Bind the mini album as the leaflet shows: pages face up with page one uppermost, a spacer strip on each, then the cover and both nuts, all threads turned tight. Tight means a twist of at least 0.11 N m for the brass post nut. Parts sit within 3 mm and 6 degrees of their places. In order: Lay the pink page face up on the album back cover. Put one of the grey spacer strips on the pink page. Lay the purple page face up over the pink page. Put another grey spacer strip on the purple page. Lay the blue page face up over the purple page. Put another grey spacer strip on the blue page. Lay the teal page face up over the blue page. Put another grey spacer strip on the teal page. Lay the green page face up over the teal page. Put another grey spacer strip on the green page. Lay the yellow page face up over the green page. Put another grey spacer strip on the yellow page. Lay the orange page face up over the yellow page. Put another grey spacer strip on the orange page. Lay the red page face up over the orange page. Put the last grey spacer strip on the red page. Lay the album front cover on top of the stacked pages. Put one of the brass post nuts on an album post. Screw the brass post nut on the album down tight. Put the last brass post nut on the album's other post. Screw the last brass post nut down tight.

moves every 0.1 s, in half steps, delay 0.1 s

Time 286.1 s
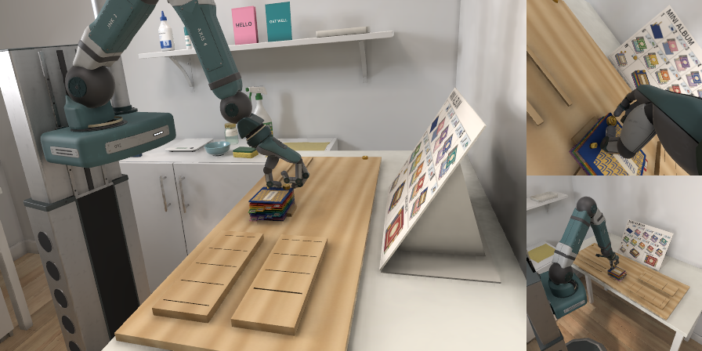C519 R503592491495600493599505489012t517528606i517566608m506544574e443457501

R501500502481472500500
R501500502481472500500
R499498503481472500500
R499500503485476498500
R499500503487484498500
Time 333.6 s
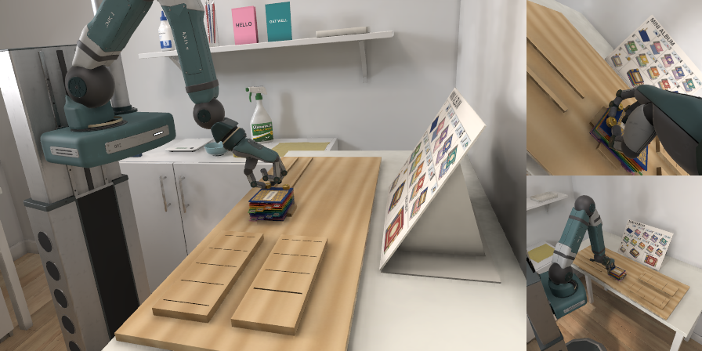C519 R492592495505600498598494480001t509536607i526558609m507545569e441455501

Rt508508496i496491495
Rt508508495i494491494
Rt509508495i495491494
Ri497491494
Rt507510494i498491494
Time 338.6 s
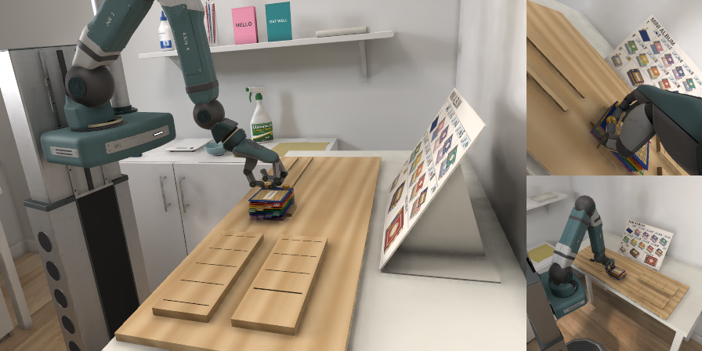C519 R492592495505600498598494480008t519531606i518563608m507545569e441455501

Rt491501500i509499500
Rt488502500i510496500
Rt492503500i507495499
Rt498505499i501493498
Rt505509498i496491497
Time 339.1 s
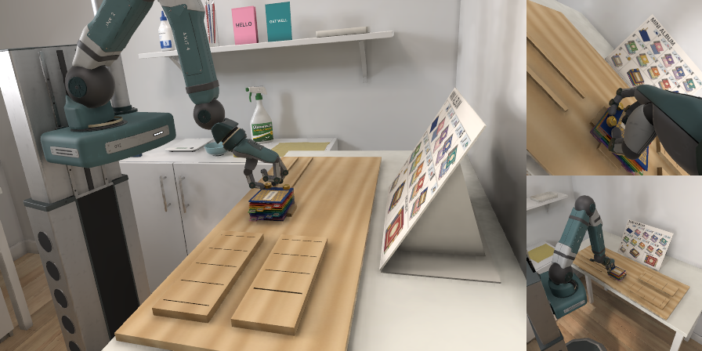C519 R492592495505600498598494480005t507533606i529560608m507545569e441455501

Rt508511497i494490496
Rt508508498
hold
Rt508507496i494492495
Rt508508495
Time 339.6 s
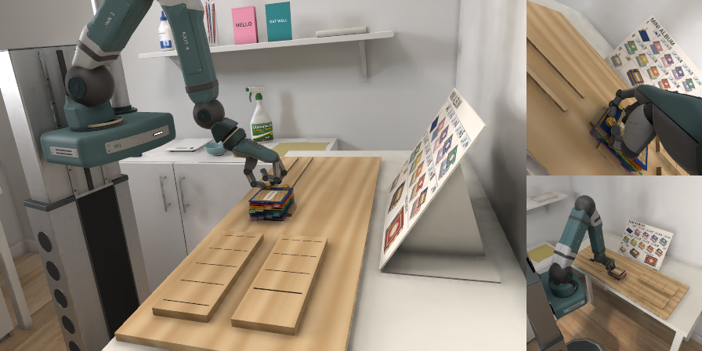C519 R492592494505600498598494480001t510535607i526558609m507545569e441455501

Rt509508495
Rt508509495i497491494
Rt508510494
Rt507510494
Rt506510494i500490495
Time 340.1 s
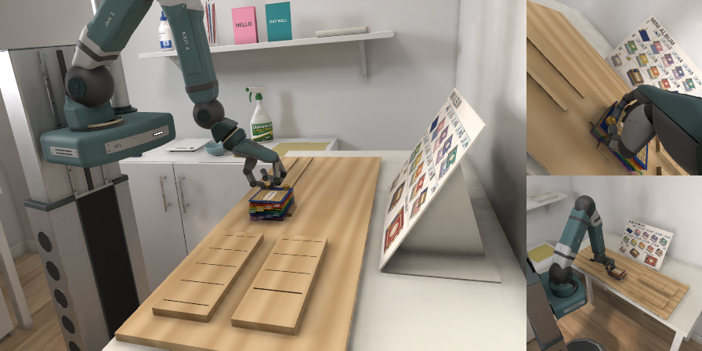C519 R491592494505600498598494480004t516533607i520560609m507545569e441455501

Rt503499499i499501499
Rt502498499i499504499
Rt501497500i499505500
Rt497498500i502503500
Rt492500500i506500500
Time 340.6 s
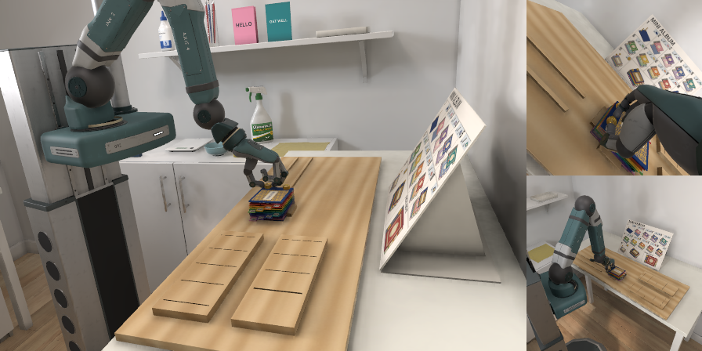C519 R492592495505600498598494480009t519530606i518564608m507545569e441455501

Rt489502500i510497500
Rt490503500i509496500
Rt496504500i504494500
Rt502508499i497492498
Rt507511497i494489496
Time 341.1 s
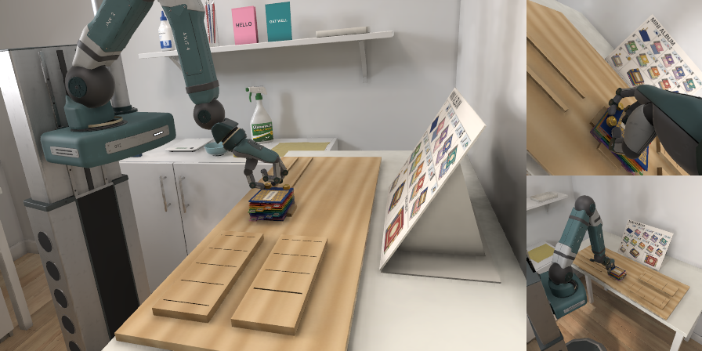C519 R492592495505600498598494480001t508535606i528558608m507545569e441455501

Rt508508498i495491496
Rt508507497
Rt508507496i495492495
Rt508508495
Rt509508495i495492494
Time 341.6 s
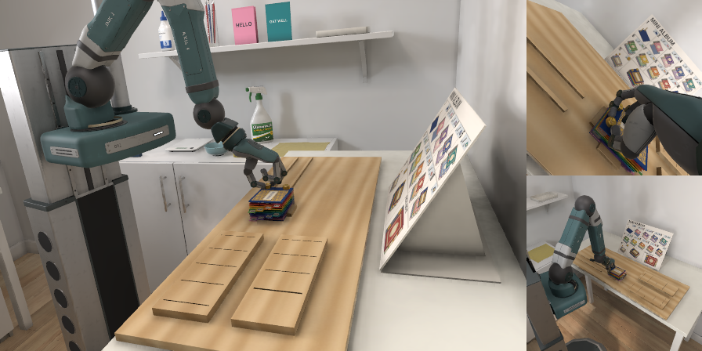C519 R492592494505600498598494480002t510535607i526558609m507545569e441455501

Rt509509495i495492494
hold
Rt508510494
Ri500490495
Rt503499499i498500499
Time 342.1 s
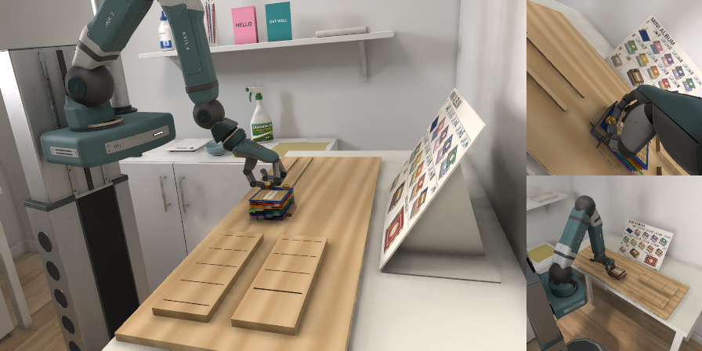C519 R491592494505600498598494480004t517533607i519560608m507545569e441455501

Rt502499499i498503500
Rt502497499i499505499
Rt500498500i501504500
Rt494499500i505501500
Rt489501500i509498500
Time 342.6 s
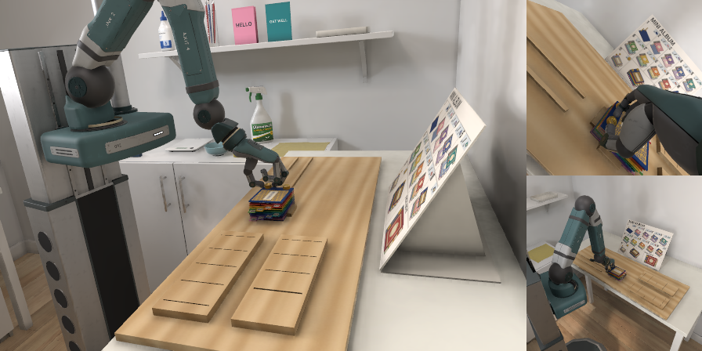C519 R492592495505600498598494480009t519530606i519565608m507545569e441455501

Rt488502500i510496500
Rt493503500i506495500
Rt500506499i500493498
Rt506510497i495490496
Rt508511496i494489495
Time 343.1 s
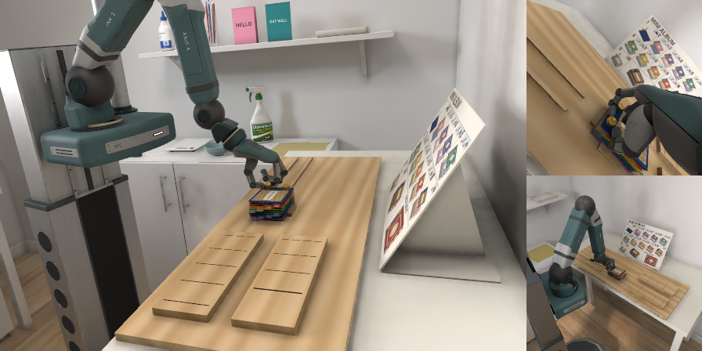C519 R492592495505600498598494480001t508535606i528557607m507545569e441455501

Rt508508497i495492496
R500502500
Rt508507496i494492495
Rt508508496i494492495
Rt509509496
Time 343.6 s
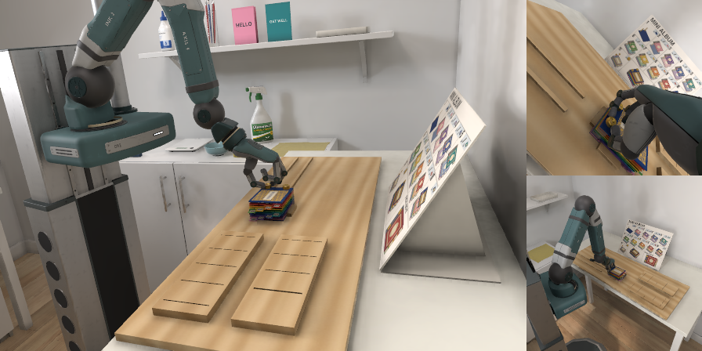C519 R492592494505600498598494480002t510534607i525558608m507545569e441455501

Rt509509495
Ri498490494
Rt507510494
hold
Rt503499499i498502499
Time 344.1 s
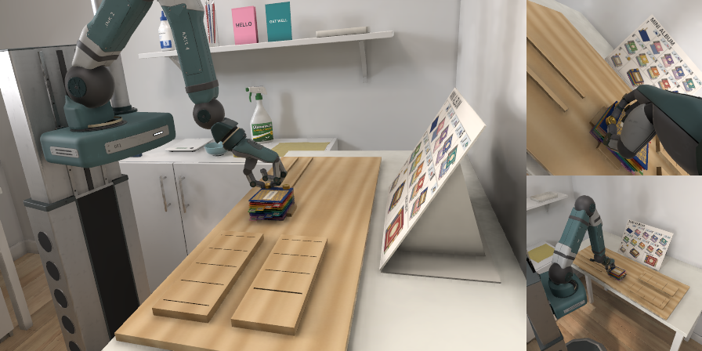C519 R492592494505600498598494480004t517533607i520560608m507545569e441455501

Rt502498499i498505500
Rt501497500
Rt497498500i503502500
Rt492500500i508499500
Rt488502500i510497500
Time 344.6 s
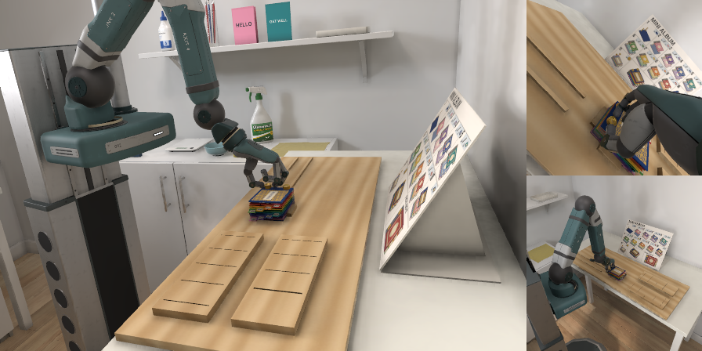C519 R492592495505600498598494480010t517530606i520564608m507545569e441455501

Rt491503500i508496500
Rt497505499i502494498
Rt504509498i497491497
Rt507511497i494489496
Rt508508498
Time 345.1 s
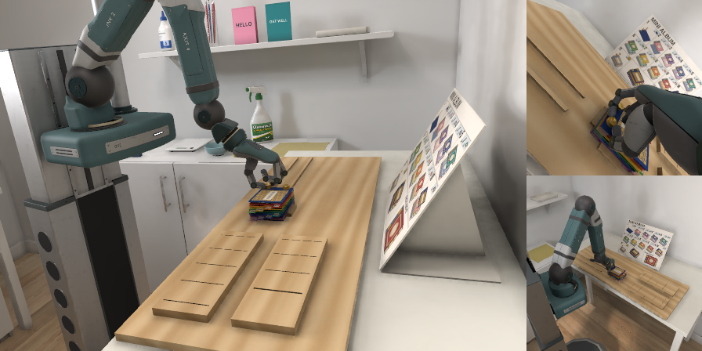C519 R492592494505600498598494480000t508536606i528557608m507545569e441455501

hold
Rt508507496i494492495
Rt508508495i494492494
Rt509508495
Ri496491494
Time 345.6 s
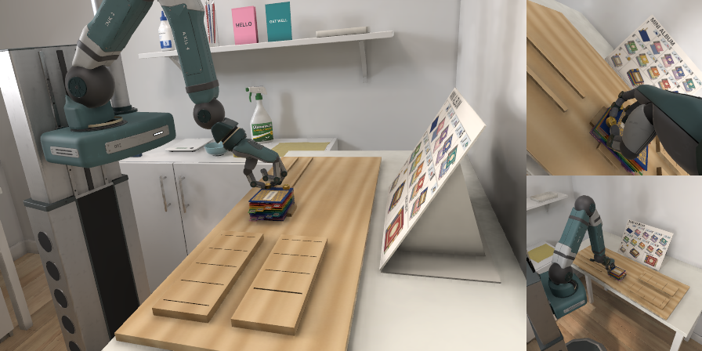C519 R492592494505600498598494480003t512534607i523559609m507545569e441455501

Rt508510494
hold
Rt506510494i501490495
Rt502499499i499500499
Rt502498499i500504500
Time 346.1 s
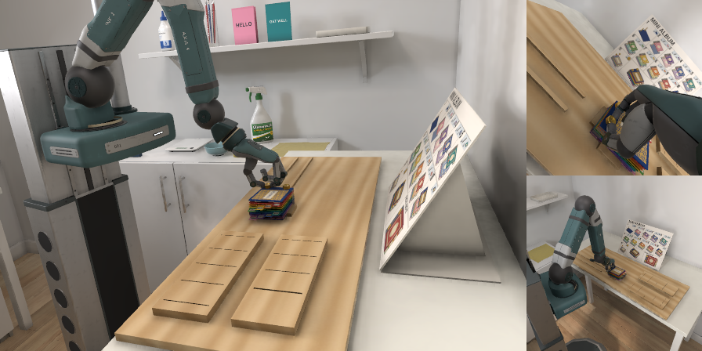C519 R492592494505600498598494480004t518533607i518560608m507545569e441455501

Rt501497500i499505500
Rt498498500i501503500
Rt494500500i506501500
Rt489502500i510498500
Rt489503500i510496500
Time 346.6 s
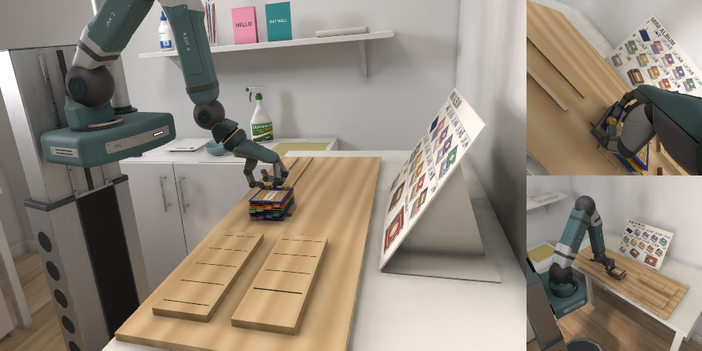C519 R492592495505600498598494480009t515530606i522564608m507545569e441455501

Rt494504500i505495499
Rt501507499i498492498
Rt506510497i494489496
Rt507510496i494490495
Rt508507497i495492496
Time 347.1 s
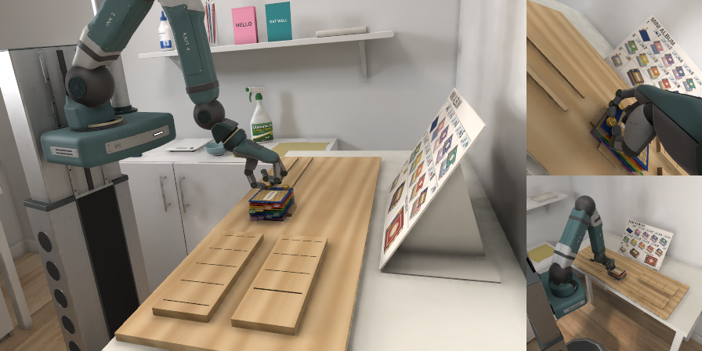C519 R492592495505600498598494480000t508536606i527557608m507545569e441455501

Ri495492495
Rt509508496
Rt509508495i496492494
Ri496491494
Rt509509495i496491495
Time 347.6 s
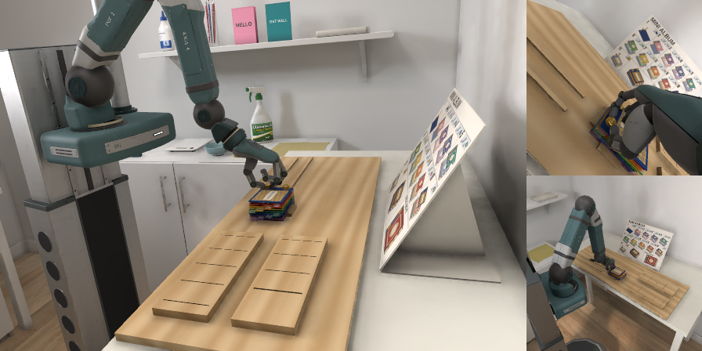C519 R491592494505600498598494480003t513534607i523559609m507545569e441455501

hold
Rt507510494
Ri500490495
Rt502499499i498502499
Rt502498499i498505500
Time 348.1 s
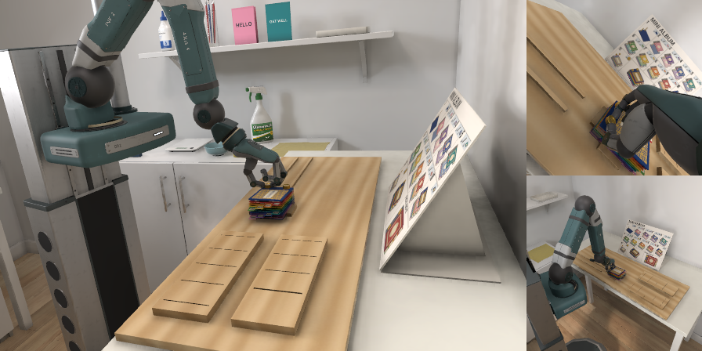C519 R492592494505600498598494480004t518533607i519560608m507545569e441455501

Rt500497499
Rt496499500i504502500
Rt491501500i509499499
Rt488502500i510497499
Rt491503500i507496500
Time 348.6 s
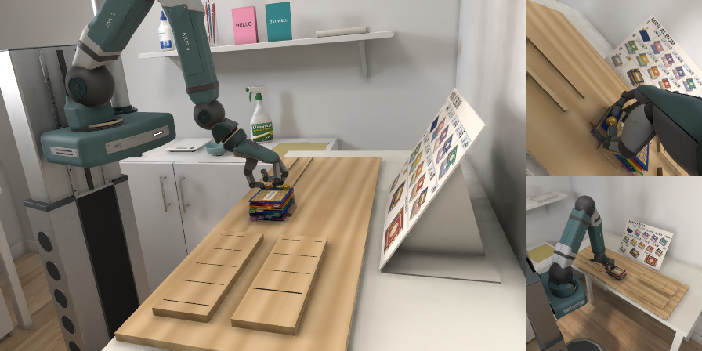C519 R492592495505600498598494480008t512531606i524563608m507545569e441455501

Rt498505499i501494499
Rt505509498i496490497
Rt508511497i494489496
Rt508508498
hold
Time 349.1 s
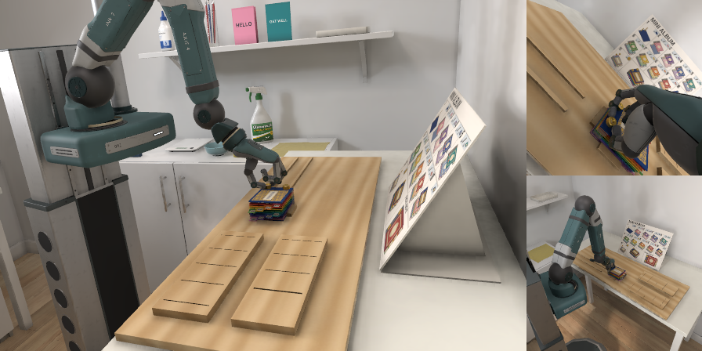C519 R492592495505600498598494480000t508536607i527557608m507545569e441455501

Rt508507496i495492495
Rt509508495i495492494
Rt509508495i495492494
Rt509509495i496491494
Rt508510494i496491494
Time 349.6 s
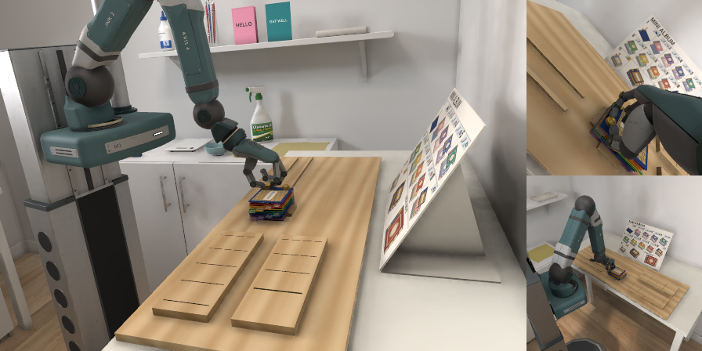C519 R491592494505600498598494480003t513534607i523559609m507545569e441455501

Rt507510494
Rt506510494i500490495
Rt502499499i500501499
Rt502498499i500504500
Rt501497500i499505500
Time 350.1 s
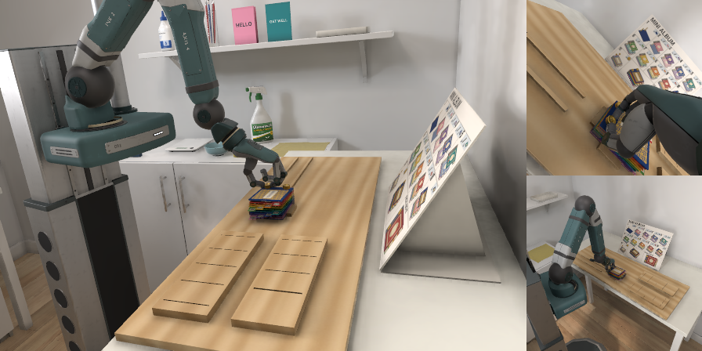C519 R492592495505600498598494480005t518532606i518561608m507545569e441455501

Rt498498500i502503500
Rt493500500i507500500
Rt489502500i510497500
Rt489503500i509496500
Rt495504500i504495499
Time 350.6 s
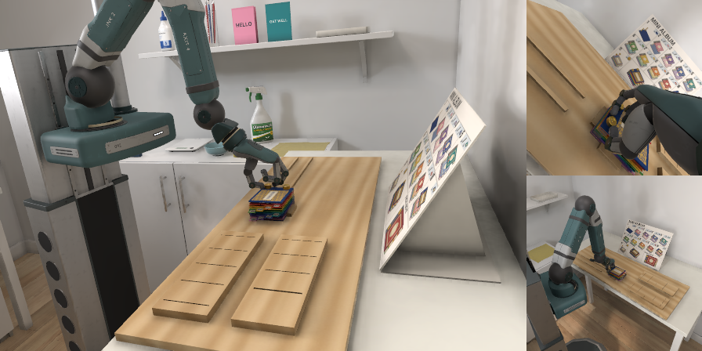C519 R492592495505600498598494480007t510531606i526562608m507545569e441455501

Rt502508498i497492497
Rt507511497i494489496
Rt508508497
Ri495492496
Rt508507496
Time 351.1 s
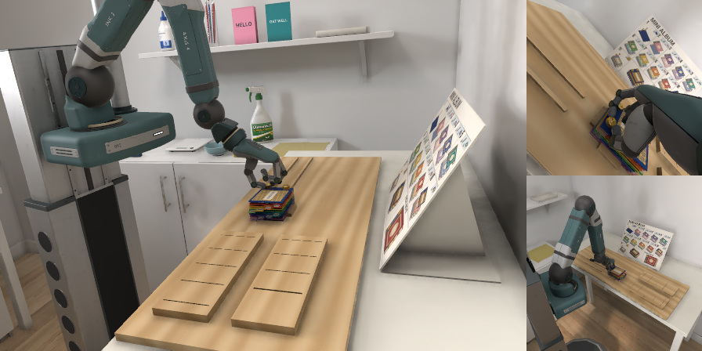C519 R492592494506600498598494480001t509536607i527558608m507545569e441455501

Rt508508496i495492495
Rt509508495
Ri496491495
Rt508509495
Rt508510494i497491494
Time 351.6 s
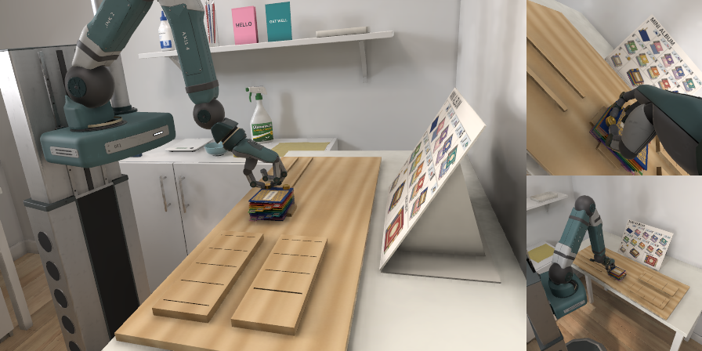C519 R492592494505600498598494480004t513534607i522560609m507545569e441455501

Ri499490495
Rt503500499i498500499
Rt502499499i499503500
Rt502497499i499505500
Rt499498499i500504499
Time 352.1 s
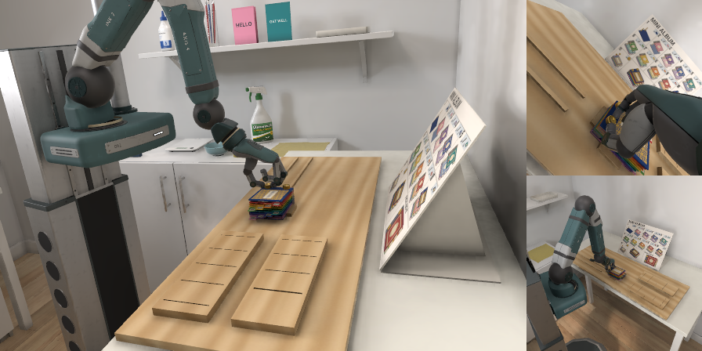C519 R492592495505600498598494480007t519531606i518563608m507545569e441455501

Rt494499500i505501500
Rt489501500i509498500
Rt489502500i511496500
Rt493503500i506495499
Rt500506499i500493498
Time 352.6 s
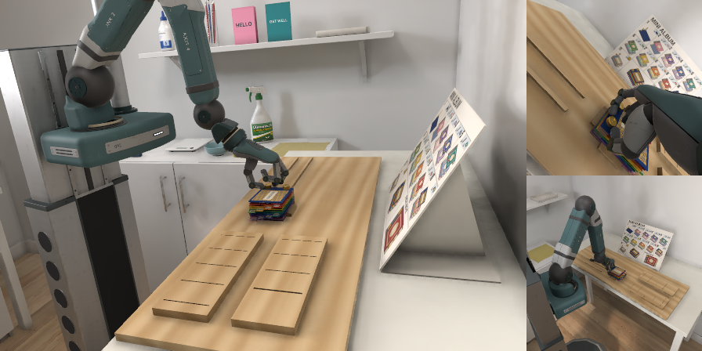C519 R492592495505600498598494480005t507532606i529561608m507545569e441455501

Rt506510498i495490497
Rt508511497i494490496
Rt508508498
Rt508507497
Rt508507496i494492495
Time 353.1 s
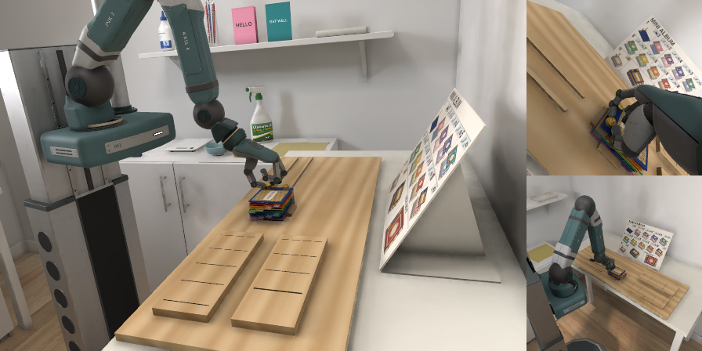C519 R492592494506600498598494480000t509536607i527557608m507545569e441455501

Rt509508495
hold
Rt508509494i497491494
Rt508510494
hold
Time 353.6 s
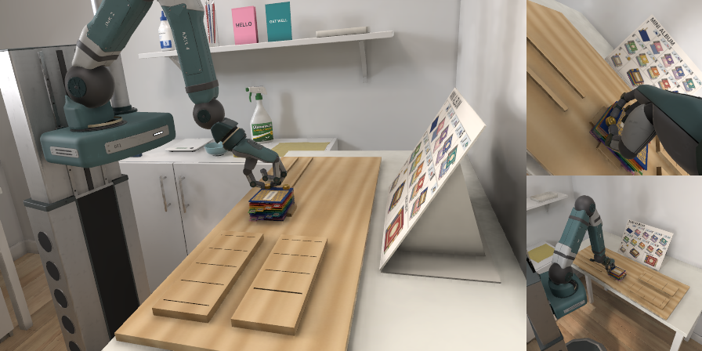C519 R491592494505600498598494480004t515533607i520560609m507545569e441455501

Rt506510494i500490495
Rt502499499i498501500
Rt502498499i499505500
Rt500497500i499505500
Rt497498500i503503500
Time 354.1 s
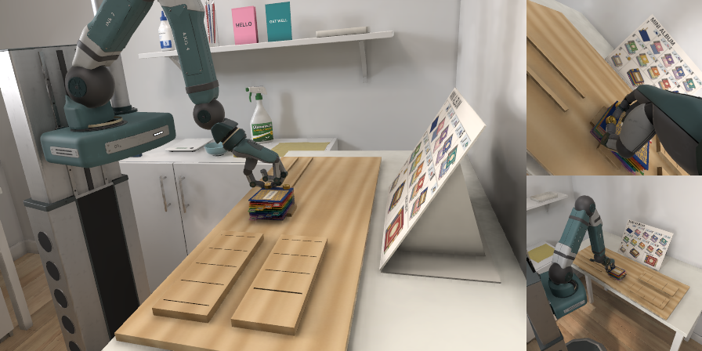C519 R492592495505600498598494480007t519531606i518563608m507545569e441455501

Rt491500500i507499500
Rt488502500i510497500
Rt491503500i508495499
Rt497505500i503494499
Rt504509498i497491497
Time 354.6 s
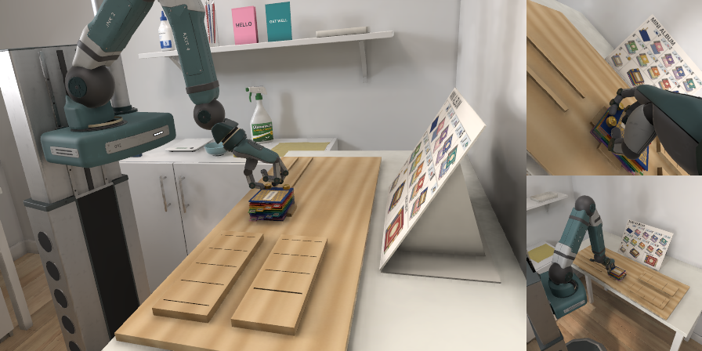C519 R492592495505600498598494480005t507532606i529560608m507545569e441455501

Rt507511497i494489496
Rt508508497
R500502500
Rt508507496i494492495
Rt509508496
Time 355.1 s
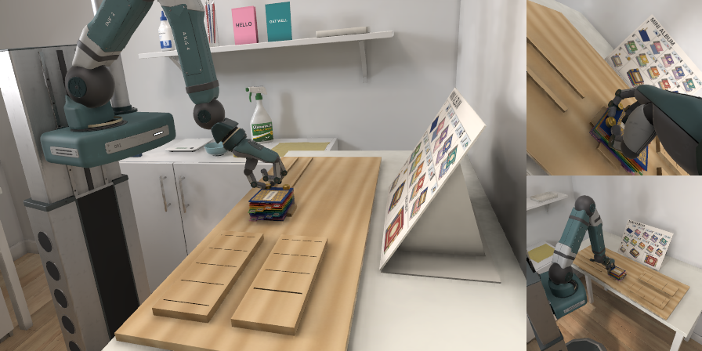C519 R492592494506600498598494480000t509535607i527557608m507545569e441455501

Rt509508495
Ri496492494
Rt509510494i496491494
hold
Rt507510494i499490495
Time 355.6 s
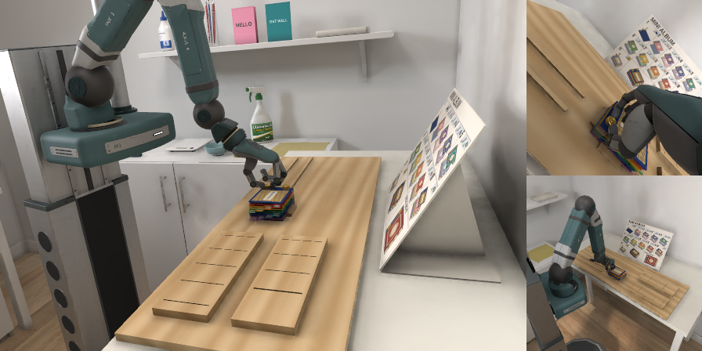C519 R492592494505600498598494480004t516533607i519560608m507545569e441455501

Rt503499499i499500499
Rt502498499i499504500
Rt501497500i499505500
Rt498498500i501503500
Rt494500500i506501500
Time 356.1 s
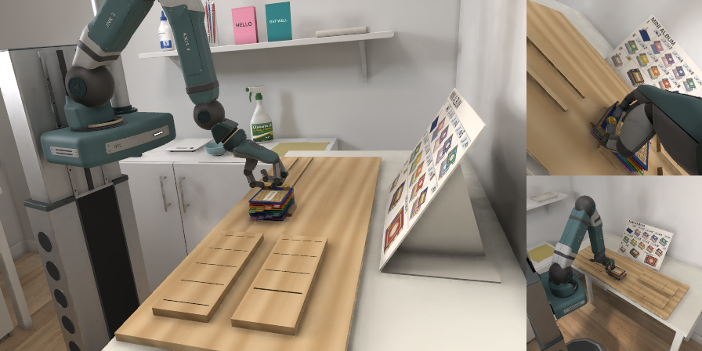C519 R492592495505600498598494480009t518530606i518564608m507545569e442455501

Rt490501500i510498500
Rt489502500i510496500
Rt494504499i505495499
Rt501507499i499492498
Rt506511497i494489496
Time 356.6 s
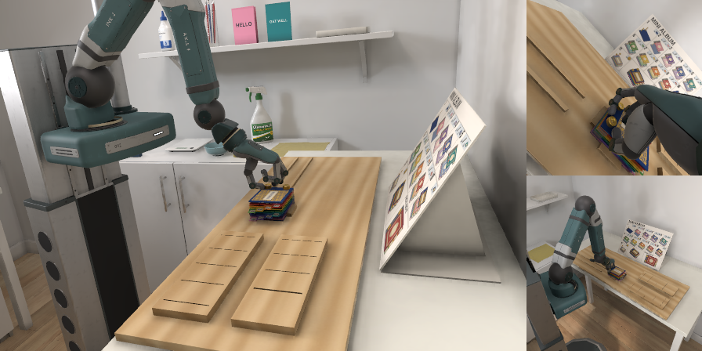C519 R492592495505600498598494480004t507533606i529560608m507545569e442455501

Rt507511497i494490496
Rt508507498i495492496
Rt508507497i495492495
Rt509507496
Rt509508495i495491494
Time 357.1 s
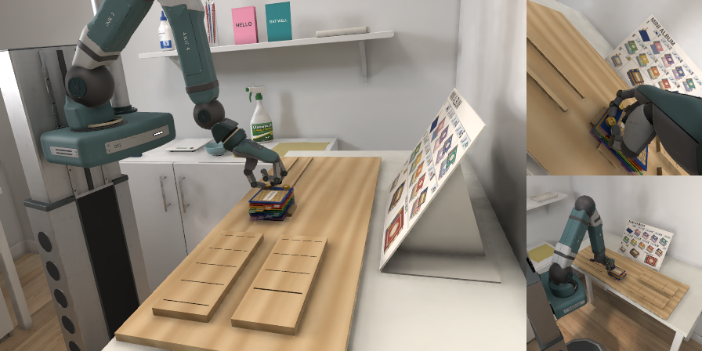C519 R492592494505600498598494480001t510535607i526558609m507545569e441455501

Rt509508495i495491494
Rt509509495
Ri497490494
Rt508510494
Ri500490495
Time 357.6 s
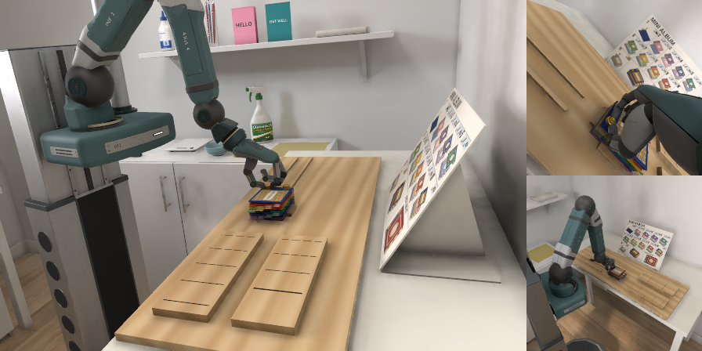C519 R492592494505600498598494480004t515533607i519560609m507545569e441455501

Rt504499499i499502499
Rt503497499i499505499
Rt501497500
Rt496499500i504502500
Rt490501500i508499500
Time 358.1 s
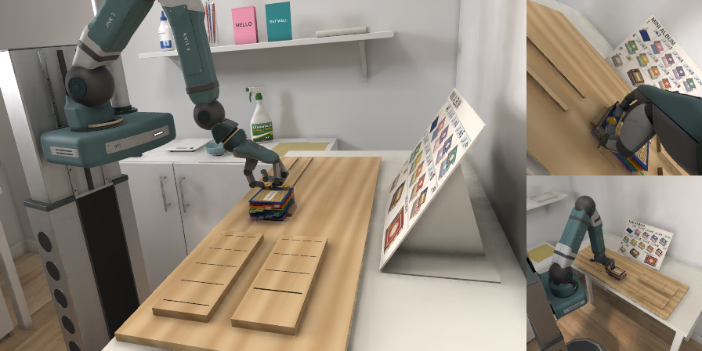C519 R492592495505600498598494480009t518530606i519564608m507545569e442455501

Rt488502500i510496500
Rt492503500i507495500
Rt498505499i501494499
Rt505509498i496491497
Rt507511497i494489496
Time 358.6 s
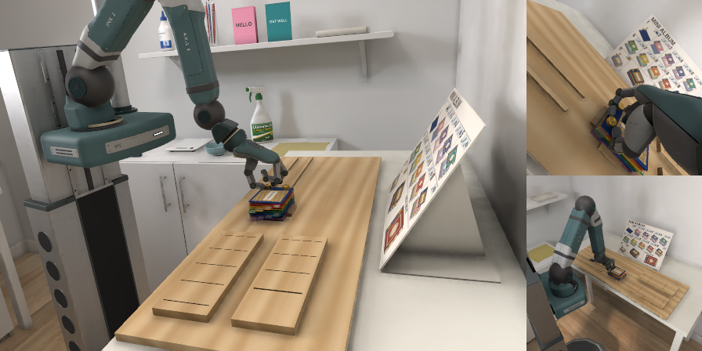C519 R492592495505600498598494480002t507535606i528558607m507545569e442455501

Rt508508498i495492497
Rt508507497i495492496
Ri495492495
Rt509507495
Rt510508495i496492494
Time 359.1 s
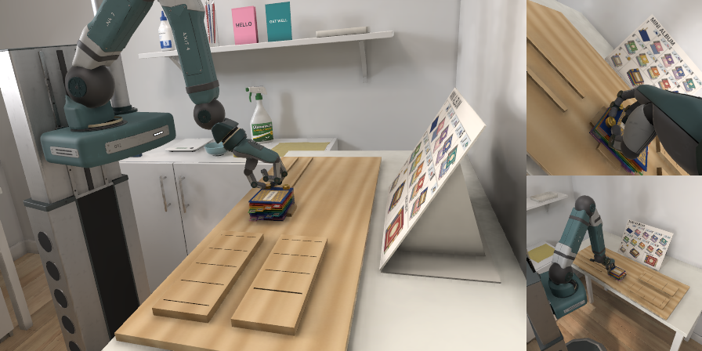C519 R492592494505600498598494480001t509536607i525558609m507545569e441455501

Ri496492495
Rt510508495i496492495
Rt511509495
hold
Rt504497500i499502500
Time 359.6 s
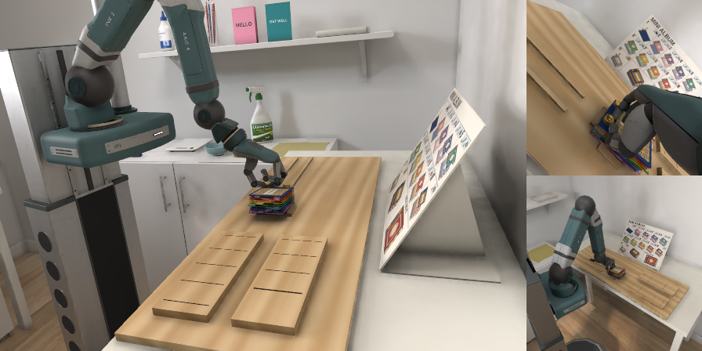C519 R492592494505600498598494480001t517536605i519558608m507545569e441455501

Rt502495501i499506501
Rt502494501i499507501
Rt498497500i502505500
Rt493500500i507501499
Rt489502500i510497499
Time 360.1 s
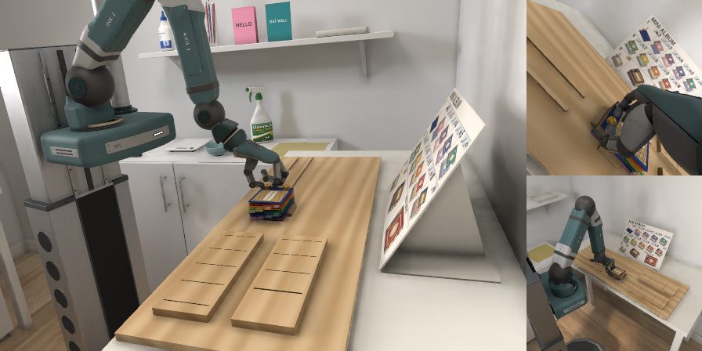C519 R492592495505600498598494480009t516530606i521565608m507545569e442455501

Rt490503500i509496500
Rt495504500i503494500
Rt502508499i497492498
Rt507511497i494489496
Rt508508497
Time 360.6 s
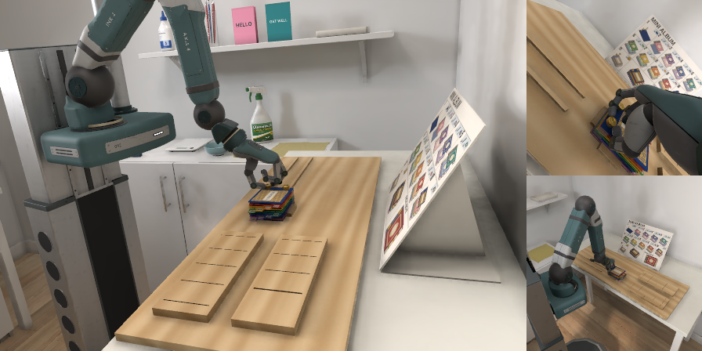C519 R492592495505600498598494480000t508536606i527557608m507545569e442455501

Rt508507497
Ri495492495
Rt509507496
Rt510507496i495492495
hold
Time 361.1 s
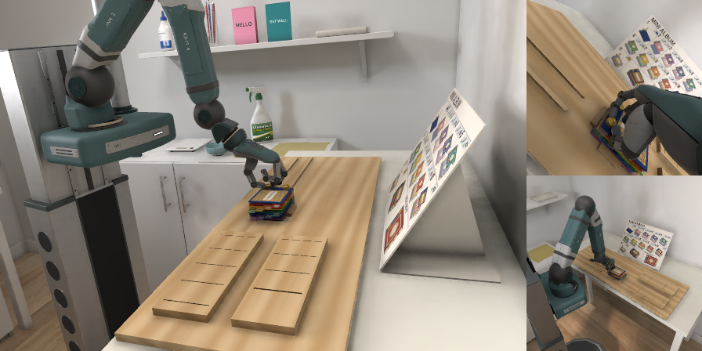C519 R492592495505600498598494480001t509535606i524558608m507545569e441455501

Rt510509495i496491495
Rt510509495i497491495
Rt511509495
Rt505498500i499502500
Rt502495501i499505500
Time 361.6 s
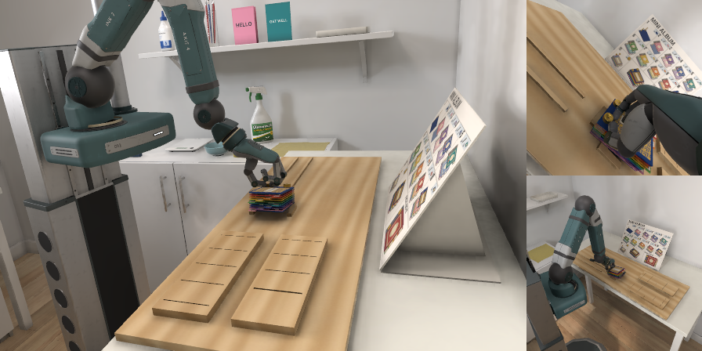C519 R492592494505600498598494480000t518537605i519557607m507545569e441455501

Rt502494501i499508500
Rt500496501i500505500
Rt495499500i505502500
Rt490501500i509498500
Rt488502500i510496500
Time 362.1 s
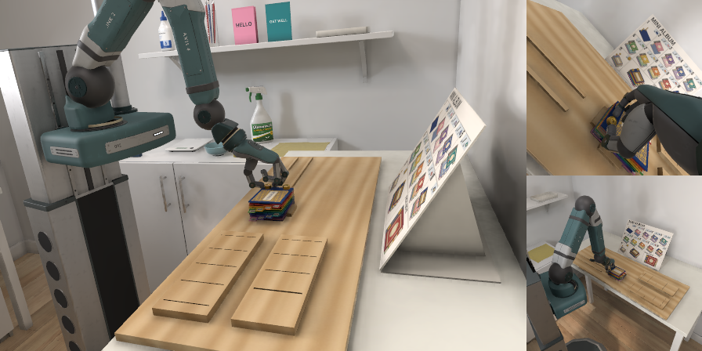C519 R492592495505600498598494480009t513531606i523564608m507545569e442455501

Rt493503500i506495500
Rt500506499i500493498
Rt506510498i495490497
Rt507511497i494490496
Rt508508498
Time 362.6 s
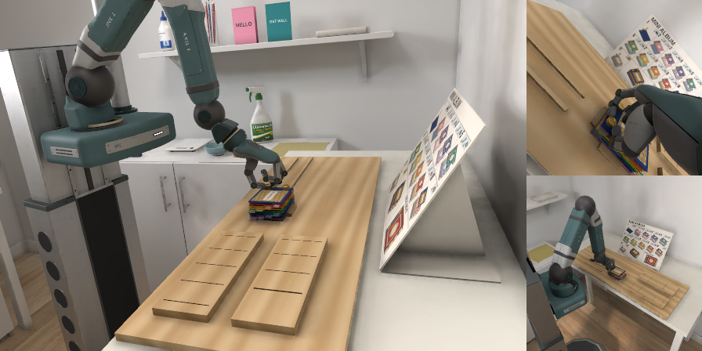C519 R492592495505600498598494480000t508536606i527557608m507545569e442455501

Rt508507497i495492495
Rt509507496
Ri495492494
Rt509508495
Rt510508495i496492495
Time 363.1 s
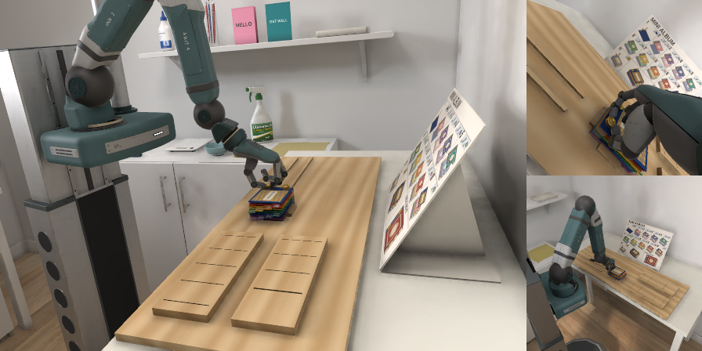C519 R492592494505600498598494480001t509535606i524558608m507545569e441455501

Rt511508495i497492495
Rt511509495
hold
Rt502496501i498504501
Rt501493502i498508502
